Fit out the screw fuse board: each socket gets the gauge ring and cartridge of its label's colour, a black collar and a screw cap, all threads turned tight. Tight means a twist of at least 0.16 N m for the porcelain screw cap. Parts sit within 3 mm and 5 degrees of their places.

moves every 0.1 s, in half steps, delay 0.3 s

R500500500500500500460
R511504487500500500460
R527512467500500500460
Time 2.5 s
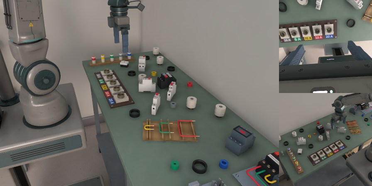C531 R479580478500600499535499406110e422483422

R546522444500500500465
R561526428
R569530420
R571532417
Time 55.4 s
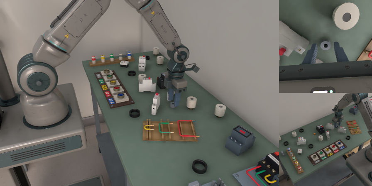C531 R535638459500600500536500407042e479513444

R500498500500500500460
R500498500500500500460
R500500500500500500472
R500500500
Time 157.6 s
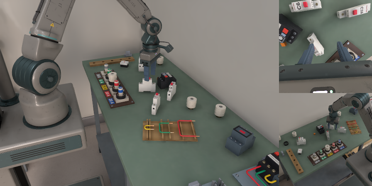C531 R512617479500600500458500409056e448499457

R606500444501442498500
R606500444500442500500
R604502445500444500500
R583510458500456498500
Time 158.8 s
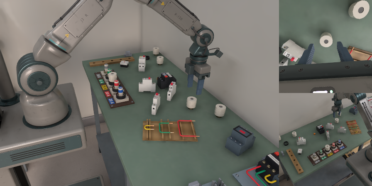C531 R555620457500600500535500407056e480515446

R497526495
R500516498
R500506500
R500500500
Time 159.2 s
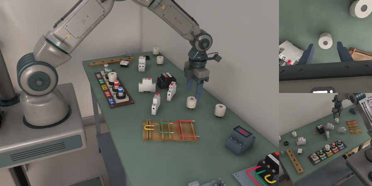C531 R554625456500600500535500406056e481516446

hold
R500504500
R500524500
R498544500
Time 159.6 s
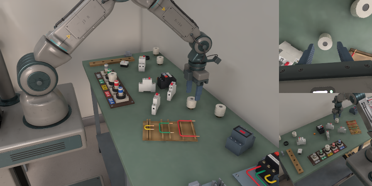C531 R554626455500600500535500406056e482517446

R498548500
R500538502
R500520500
R500508500
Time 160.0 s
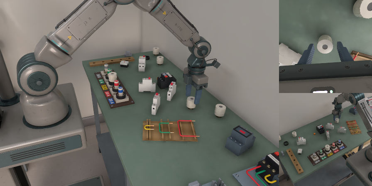C531 R554632456500600500535500406056e484519446

hold
R500500500500500500460
R500500500500500500460
R500500500500500500460
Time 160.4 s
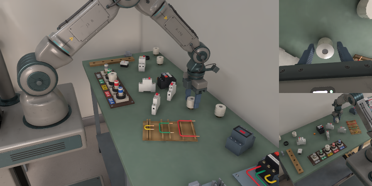C531 R554636456500600500535500406056e486522447

R500500500500500500490
R500500500500500500490
R500500500500500500490
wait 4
R500472500
R498442500500498500500
R492412502500494500500
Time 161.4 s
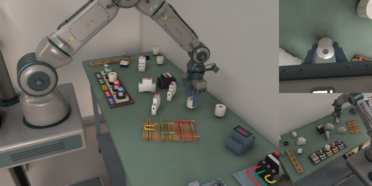C531 R554636456500600500535500406039e486522447

R482404502500484500500
R459410508500458500500
R429430515500430500500
R408458518500408500500
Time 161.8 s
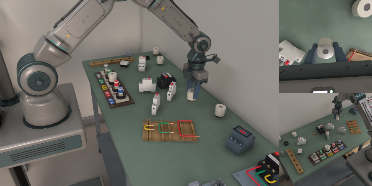C531 R553623456500600500538500408039e482516445

R398484520498396500500
R394498521498392500500e442456479
R392500523498390500500e444462480
R392498521500390500500e445464476
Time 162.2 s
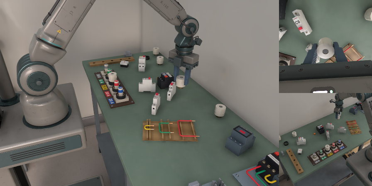C531 R538611459501600500579500439039e469503440

R394498521500392500500
R394500521500392502500
R392500523498390500500
R394500521500390500500
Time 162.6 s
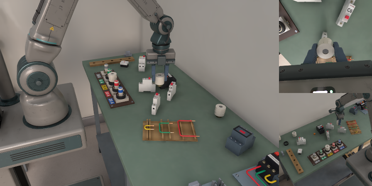C531 R516611463501600500599499513039e457495435

R392500521500392500500
R394504521500394500500
R402510519498400500500
R431522514500428502500
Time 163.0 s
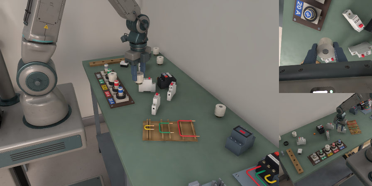C531 R494611468501600500561499579039e447489431

R465532506500462502500
R488526503500486502500
hold
hold
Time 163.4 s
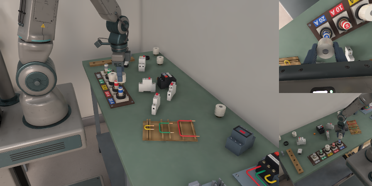C531 R477614472500600500505500600039e439487429

hold
hold
hold
hold
R500504502
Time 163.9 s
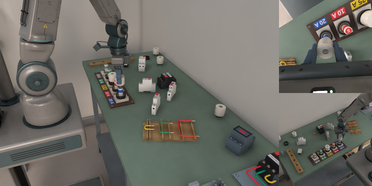C531 R476616472500600500502500600039e442488430

R501510504
R500516502
R500518500
R500520500
R500522500
R500522500
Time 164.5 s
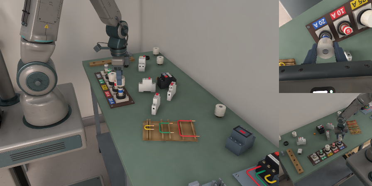C531 R476618472500600500502500600039e443488432

R500520500
R500520500
R500522498
R500522500
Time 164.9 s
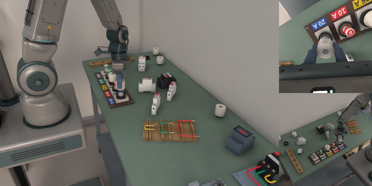C531 R476622472500600500502500600039e447490434

R500520500
hold
hold
R502506500500548500500
